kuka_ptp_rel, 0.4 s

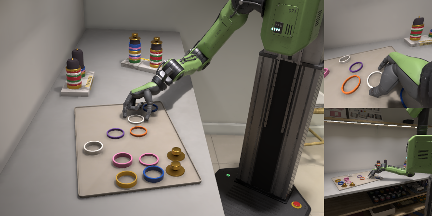R joints -6 33 113 -60 98, 523 -346 820, 62 28 -74, 41 -91 0, 43, tips 15 7 125, 15 87 126, 6 44 74, -10 40 66. Torso joints 657. Base. Camera 1401 349 1450, -74 -49 -47, -57 82 5

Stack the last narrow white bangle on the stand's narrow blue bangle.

PTP_REL {A1 -0.04, A2 -0.02, A3 -0.28, A4 0.31, A5 0.00}
GRIP(39.0)
SET_thumb({thumb_x 0.3, thumb_y 3.1, thumb_z 0.0})
SET_index({index_x 0.1, index_y -3.7, index_z -0.2})
